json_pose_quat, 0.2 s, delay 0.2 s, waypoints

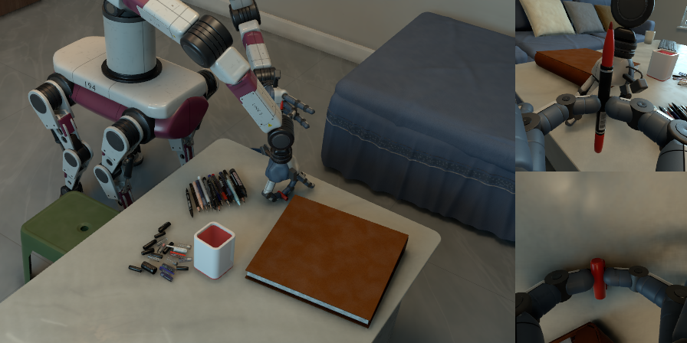R 711 -135 1, 4 13 -99, 31 94 14, 7, tips 0 -15 128, 23 96 135, 0 9 131, -23 91 139. L 609 -3 150, 70 -71 0, -71 -70 0, 3, tips 0 13 129, 23 -89 140, 0 -8 132, -23 -77 145. Camera 1419 -1468 1240, -41 68 -61, 83 55 6
{"right": {"position": [0.711, -0.135, 0.001], "rotation": [0.010, 0.159, 0.985, 0.068], "gripper": 0.007, "thumb": [0.000, -0.015, 0.128], "index": [0.023, 0.096, 0.135], "middle": [0.000, 0.009, 0.131], "ring": [-0.023, 0.091, 0.139]}, "left": {"position": [0.609, -0.003, 0.150], "rotation": [0.273, 0.655, -0.272, 0.651], "gripper": 0.003, "thumb": [0.000, 0.013, 0.129], "index": [0.023, -0.089, 0.140], "middle": [0.000, -0.008, 0.132], "ring": [-0.023, -0.077, 0.145]}}

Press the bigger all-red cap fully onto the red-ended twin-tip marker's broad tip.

{"right": {"position": [0.711, -0.136, 0.000], "rotation": [0.011, 0.165, 0.984, 0.067], "gripper": 0.000, "thumb": [0.000, -0.012, 0.127], "index": [0.023, 0.090, 0.139], "middle": [0.000, 0.002, 0.128], "ring": [-0.023, 0.091, 0.138]}, "left": {"rotation": [0.271, 0.657, -0.273, 0.648], "gripper": 0.000, "thumb": [0.000, 0.003, 0.122], "index": [0.023, -0.090, 0.139], "middle": [0.000, 0.006, 0.124], "ring": [-0.023, -0.077, 0.146]}}
